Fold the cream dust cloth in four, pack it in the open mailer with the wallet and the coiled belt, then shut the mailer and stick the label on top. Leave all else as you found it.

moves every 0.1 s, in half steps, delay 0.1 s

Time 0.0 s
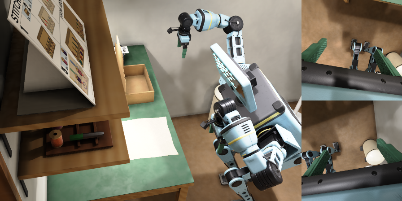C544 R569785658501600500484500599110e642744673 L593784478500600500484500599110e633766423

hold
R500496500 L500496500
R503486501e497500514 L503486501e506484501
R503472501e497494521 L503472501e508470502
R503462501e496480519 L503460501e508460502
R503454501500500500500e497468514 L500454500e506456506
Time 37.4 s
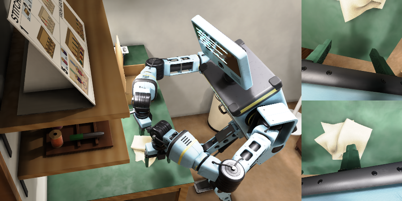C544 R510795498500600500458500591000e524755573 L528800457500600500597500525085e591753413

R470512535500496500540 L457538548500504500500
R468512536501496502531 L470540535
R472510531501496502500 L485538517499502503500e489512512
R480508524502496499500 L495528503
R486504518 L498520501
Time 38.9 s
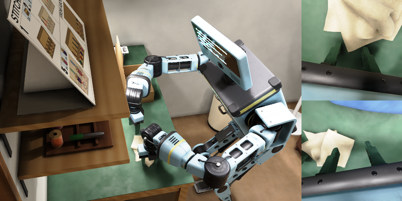C544 R501799509500600500454500589060e522758582 L521818468500600500598500521048e582761422

L500508500
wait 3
L500508500499500498460
L500508500499500498460
L497506499498498501460
L496506498499498503490
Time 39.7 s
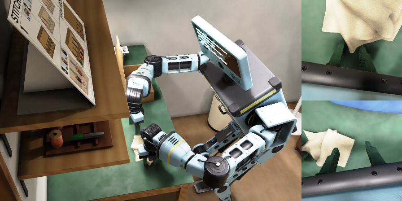C544 R501799509500600500454500589060e522758582 L521818468501600501598499521028e582761422

L496508498499500503493
L498508497500500500500
L502508499499500498493
L498506497500500500495
hold
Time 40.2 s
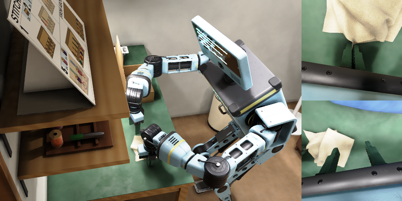C544 R501799509500600500454500589060e522758582 L521818468500600501598500522004e582761422

L501508497
hold
hold
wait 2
L499494498
L496488498497500499500
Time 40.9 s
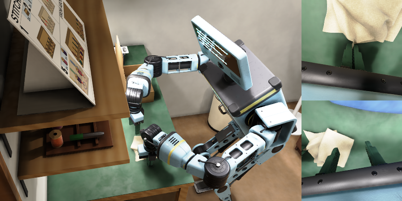C544 R501799509500600500454500589060e522758582 L521818468500600501598500521002e582761422

L490478499496504500500
L482474502497510499500
L473478505498518501500
L466490510500522500500
L467502511500524500500
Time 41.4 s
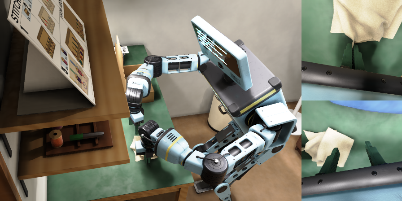C544 R501799509500600500454500589060e522758582 L517813468500600499599500514002e580759425

L473510510500522500500
L481512507498516501500
L487510506499512503500
L492504503
L498502501500502500500
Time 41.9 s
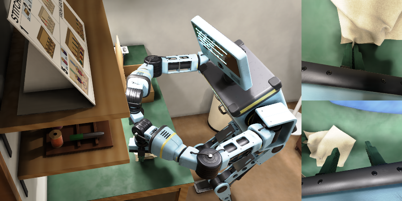C544 R501799509500600500454500589060e522758582 L510815471500600499600500497002e576760431

hold
L500500500
R498502497500502500500 L502498499500498500500
R489508471500512500500 L510494494502492499500
R482518445500522500500 L521488489502484499500
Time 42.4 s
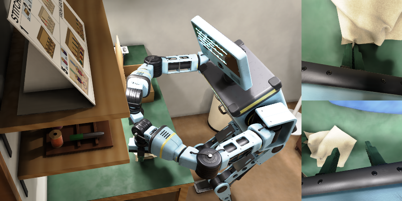C544 R500799508500600500455500589060e522758581 L510815471500600499600500497002e576760431

R480532437501524502500 L532484483502476499500
R482542445501520502500 L537482479502472499500e527486464
R488540470498512501500 L533484482502474499500
R495532489498504501500 L525488487502480499500
R498520501 L513492494
